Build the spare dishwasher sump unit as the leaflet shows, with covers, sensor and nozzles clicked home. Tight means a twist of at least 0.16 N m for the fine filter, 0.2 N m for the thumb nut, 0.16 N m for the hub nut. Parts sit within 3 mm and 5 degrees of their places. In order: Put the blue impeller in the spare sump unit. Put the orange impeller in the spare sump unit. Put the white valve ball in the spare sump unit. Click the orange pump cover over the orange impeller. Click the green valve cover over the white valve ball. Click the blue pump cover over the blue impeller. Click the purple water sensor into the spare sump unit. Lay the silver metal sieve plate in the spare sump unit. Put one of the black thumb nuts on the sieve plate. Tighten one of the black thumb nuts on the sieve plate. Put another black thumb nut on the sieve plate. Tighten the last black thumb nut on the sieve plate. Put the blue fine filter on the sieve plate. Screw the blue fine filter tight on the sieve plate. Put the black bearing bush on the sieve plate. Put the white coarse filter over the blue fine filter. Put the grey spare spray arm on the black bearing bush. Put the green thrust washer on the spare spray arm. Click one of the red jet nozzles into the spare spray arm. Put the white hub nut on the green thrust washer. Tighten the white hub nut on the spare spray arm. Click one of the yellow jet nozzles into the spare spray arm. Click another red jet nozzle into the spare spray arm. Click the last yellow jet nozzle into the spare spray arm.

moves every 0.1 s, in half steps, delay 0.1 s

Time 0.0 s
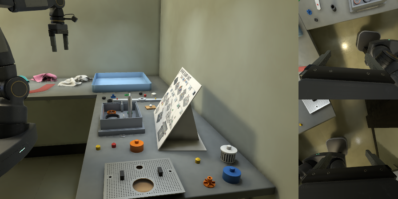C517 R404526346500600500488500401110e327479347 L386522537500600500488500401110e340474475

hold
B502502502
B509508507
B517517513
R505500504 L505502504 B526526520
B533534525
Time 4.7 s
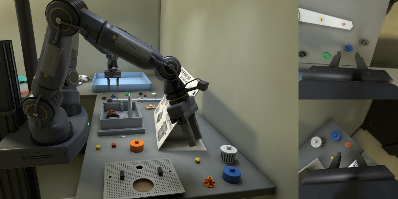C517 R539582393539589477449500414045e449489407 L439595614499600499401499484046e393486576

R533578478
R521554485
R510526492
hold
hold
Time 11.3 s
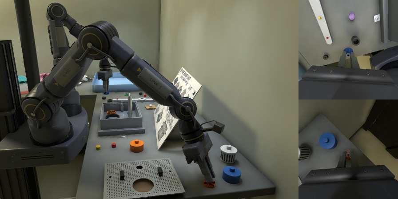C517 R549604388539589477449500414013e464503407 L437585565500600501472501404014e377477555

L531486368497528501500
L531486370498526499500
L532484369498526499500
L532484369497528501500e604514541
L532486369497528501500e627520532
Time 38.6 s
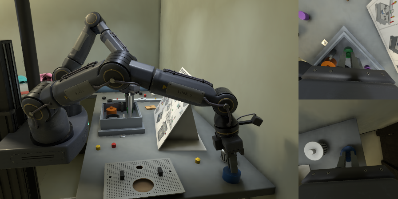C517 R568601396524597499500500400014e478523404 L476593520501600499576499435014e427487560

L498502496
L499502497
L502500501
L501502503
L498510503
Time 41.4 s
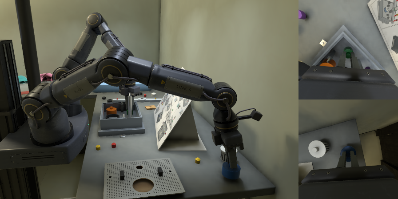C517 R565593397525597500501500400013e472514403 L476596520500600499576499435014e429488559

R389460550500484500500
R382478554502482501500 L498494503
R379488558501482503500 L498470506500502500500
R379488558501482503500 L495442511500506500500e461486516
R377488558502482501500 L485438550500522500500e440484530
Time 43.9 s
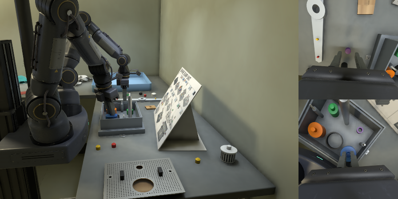C517 R458589484516597519576500435013e434479417 L464595564500600500517500401042e406485573

hold
hold
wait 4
R498500496
L498498496
hold
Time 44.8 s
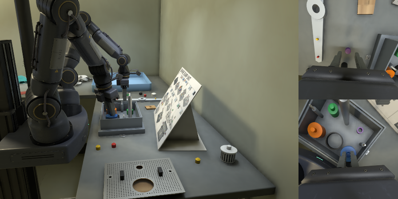C517 R458589484516597519576500435013e434479417 L464595564500600500517500401042e406485573

hold
hold
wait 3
R498504499 L497524501
R497510498500498500500 L494546501
R498516499 L494550501
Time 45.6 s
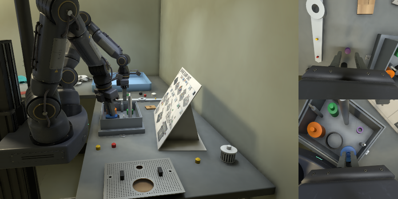C517 R458590483516597519576500436013e435480417 L464600564500600500517500401042e409487574

R498518499 L497536501500500500460
R497522498 L498520499500500500460
R495530497 L498504499501500498460
R495534497
R498526499e526510519
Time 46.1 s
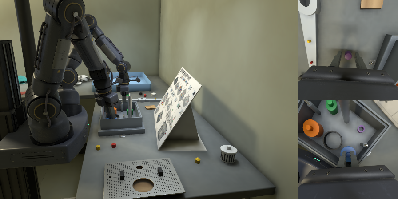C517 R458594484517597519577499436014e438480421 L463605564500600500517500401033e412488576

R500528500 L501500498499500502467
hold
hold
hold
hold
hold
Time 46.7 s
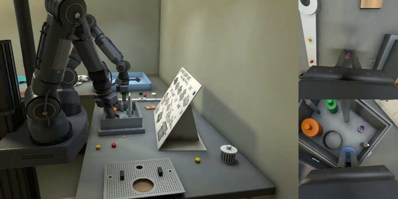C517 R458595484517597519577499436013e439481420 L463605564500600500517500401021e412489576

R498510499
R498498499
R498496499
hold
hold
R498496499500500500510 L498466499501502498500
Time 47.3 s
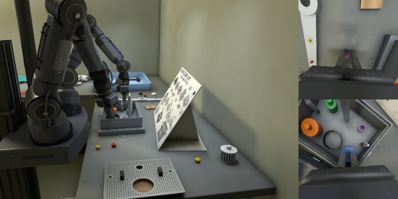C517 R458595484516597518577500436013e439481420 L464605564499600500517500401021e412489576

L501430491
L506402466500508500500
R498496499 L512396437500518500500
L518408409500526500500
R499494497 L522424393500530500500e509498489
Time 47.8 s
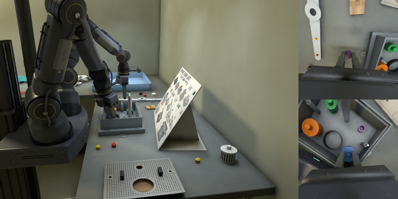C517 R458594484516597518577500436023e439481420 L466583552500600500505500400021e402482568

R503468492 L527436381499532502500
R510444480499496502500 L526440379499532502500
R529448445498484503500 L524442378500532500500
R550468408495474504509 L526442379498532499500
R560490389492470505500 L527444377498534499500
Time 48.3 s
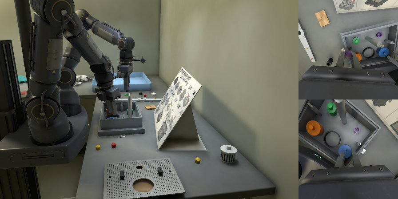C517 R464584473512598518582500443023e427479408 L473566521500600500476500403021e414483565

R564504386491468503500 L528450380500532500500
R566510383491466503500 L526476379500532500500
R563510384491466503500 L524514389500530500500
R563510384491466503500 L515568422498522499500
R566510383490466501500 L507610459498512499500e563538479
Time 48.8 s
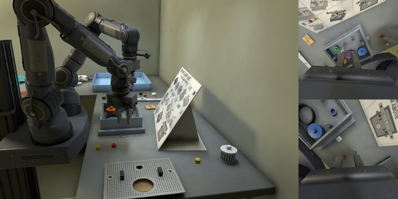C517 R480586445504599514594501467032e426481402 L480563493499600501452500412021e435489553

R567510386490466501500 L499624490e554538494
R565510385488466500500 L497618501
R565510385488468500500 L498586503
R565510388488468500500 L496552502
R565510388489468498500 L497524501
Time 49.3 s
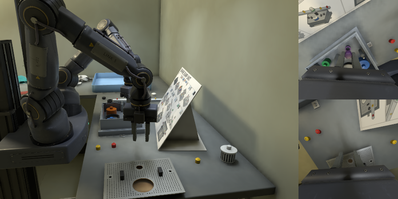C517 R499589412500600505600500499032e435487396 L480592490500600500450500414021e446497551

R562512393491470499500 L499508502
R545518422494478498500 L499500502
R527520455494486498500
R510514480
R503504495498498499500
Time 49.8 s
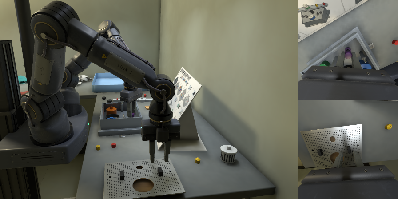C517 R510594393500600500599500516032e443494391 L480593490500600500450500414021e446497550

hold
hold
hold
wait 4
R497498505 L498498503
hold
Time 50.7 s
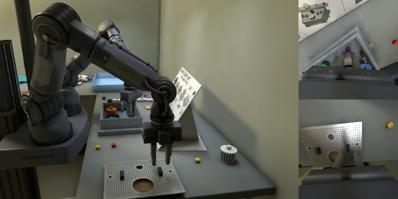C517 R510594393500600500599500516032e443494391 L480593490500600500450500414021e446497550

R498496503
hold
hold
R500524504 L498504503
R500548507e520522487 L498510503
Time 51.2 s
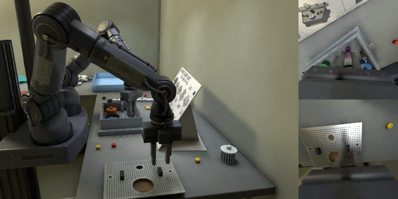C517 R510595394500600500599500516032e444495391 L480593491500600500450500414021e446497550

R498550506 L499516502
R499538502498498499468 L497518501
R497518501 L497520501
R496504502501500498500 L497524501
L496524502
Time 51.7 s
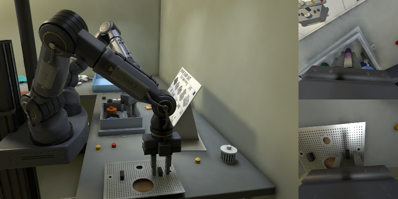C517 R510604395500600500599500517030e447498389 L480598491500600500450500413021e448499550

L497528501
L496530502
hold
L500500500500500500500
hold
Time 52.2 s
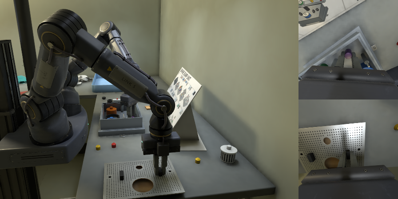C517 R510604395500600500599499517011e447498389 L480598491501600500450500413021e448499549

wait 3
L500498500
L500496500
hold
L502496501500500500500
hold
hold
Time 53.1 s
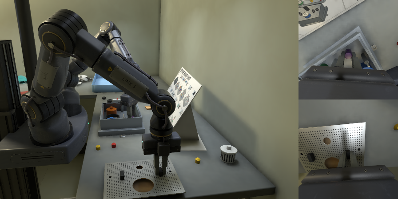C517 R510604395500600500599500517011e447498389 L480598491500600500450500413021e448499549

L502494501500500500510
L502494501500500500508
hold
hold
L497498501
hold
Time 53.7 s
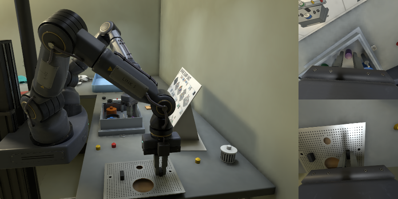C517 R510604395500600500599500517011e447498389 L481598491500600500450500413029e448499549

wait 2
R497482501
R496448502
R491412513500506500500 L496480502
R486390534500514500500 L496450502
R473392561500528500500 L499416502
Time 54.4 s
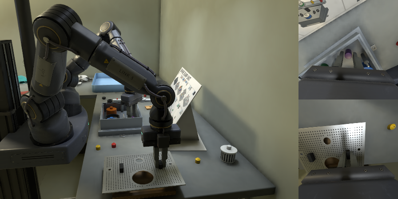C517 R509591396501600500599499513011e439491392 L481595491500600500450500414029e446497550

R460412588500540500500 L499390502
R451434606499550502500 L498378518500498500516
R446454617501554503500 L500386545500494500500e445470534
R446466620502556501500 L502420578500490500500e444478547
R446468625502558501500 L504460608500486500500
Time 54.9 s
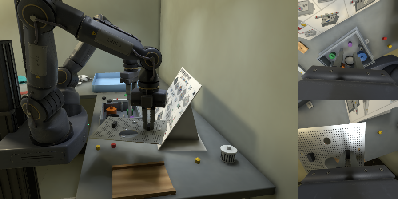C517 R497572424501600500595499467011e428482401 L481566499500600500453500412045e432488557

R445468622502558501500 L502496625500482500500
R444468621502556501500 L503516628500482500500
R444468621500556500500 L501524627502482501500
R444468623502558501500 L503528628502482501500
R446468620502558501500 L504526626500482500500
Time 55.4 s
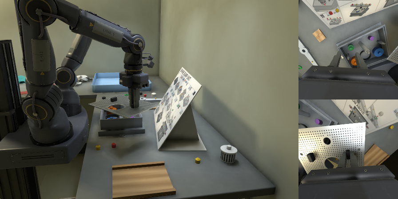C517 R482564456501600499565499424011e427480407 L482569532500600500468500405045e417486568

R446468620502558501500 L504526626500482500500
R445476619502556501500 L502524625501482498500
R446486620502558501500 L503526628501482498500e485512531
R455508595502546501500 L504526626500482500500
R475536553502526501500 L504526626502482501500
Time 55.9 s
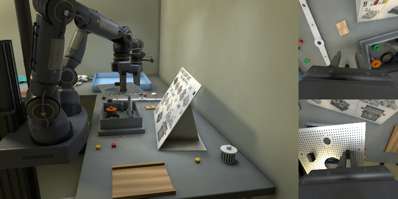C517 R469560486501600499522498402011e437480419 L484576566500600499484499401045e412488576

R492550516502510501500 L504524626503482499500
R498542499 L503524621501482498500
R499528497 L504526626500480500500
L504526624500482500500
L504526626503482499500
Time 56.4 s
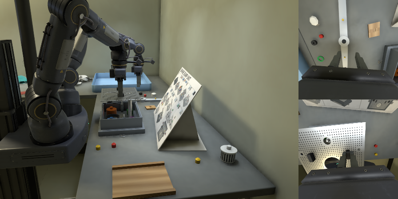C517 R468569489501600499518499402011e440481422 L485583596500600499499499400045e414495584

L504526626503482499500e521550545
Re506504494 L504530619500482500500
R498500499 L503542614500484500500
L502548585503488499500
L501546546
